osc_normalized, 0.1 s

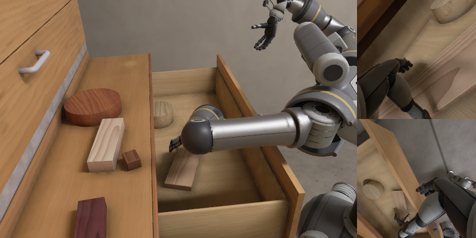R 678 -259 378, 38 88 -29, -13 -26 -96, 81, tips 13 -11 103, 18 85 105, 3 90 105, -10 90 102, -24 88 86. L 691 227 45, 3 2 -100, -90 -44 -3, 81, tips 12 25 95, 18 -103 95, 3 -104 96, -11 -105 93, -24 -101 75. Camera 77 968 796, 56 -64 -53, -77 -64 -5

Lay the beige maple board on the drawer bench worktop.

[0.000, 0.000, 0.000, 0.000, 0.000, 0.000, -1.00, 0.000, 0.000, 0.000, 0.000, 0.000, 0.000, 0.000, 0.000, 0.000, 0.000, 0.000, 0.000, 0.000, 0.000, 0.000, 0.034, -0.071, 0.002, 0.029, 0.009, -0.008, -1.00, 0.000, 0.000, 0.000, 0.000, 0.000, 0.000, 0.000, 0.000, 0.000, 0.000, 0.000, 0.000, 0.000, 0.000, 0.000]
